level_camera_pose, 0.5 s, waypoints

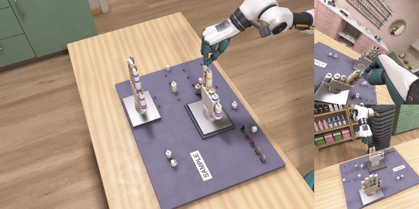R 102 686 751, -23 97 -7, -96 -24 -16, 0, tips 14 47 123, 16 56 127, 6 45 63, -10 43 56, -22 42 51. Base. Camera 1783, -7 76 65, 100 9 0
R526672438477597493404476484000t500500500i500500500m500500500r500500500l500500500 B500500500

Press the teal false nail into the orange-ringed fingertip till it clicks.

R525672438479598493404479484000t504522489i506469485
